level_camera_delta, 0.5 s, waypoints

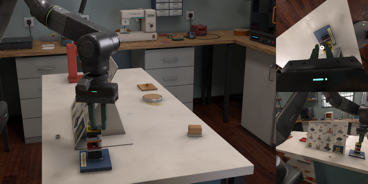R -119 393 969, 0 100 0, -98 0 18, 21. Base. Camera 519, 0 29 96, 100 2 0

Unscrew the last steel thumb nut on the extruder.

R500500500500635500500 B500500500
